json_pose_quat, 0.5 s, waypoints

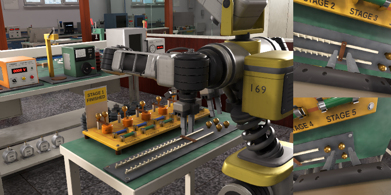R 295 -237 56, -24 0 -97, 1 -100 0, 38. L 268 -19 42, 0 0 -100, 1 -100 0, 28. Base. Camera -460 820 483, 73 -63 -27, -66 -75 -3
{"right": {"position": [0.295, -0.237, 0.056], "rotation": [0.001, 0.993, 0.004, -0.121], "gripper": 0.038}, "left": {"position": [0.268, -0.019, 0.042], "rotation": [0.002, -1.000, -0.005, 0.001], "gripper": 0.028}, "base": [0.000, 0.000, 0.000]}

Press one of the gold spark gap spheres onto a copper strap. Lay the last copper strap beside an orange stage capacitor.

{"right": {"position": [0.293, -0.237, 0.030]}, "left": {"position": [0.268, -0.020, 0.022]}}
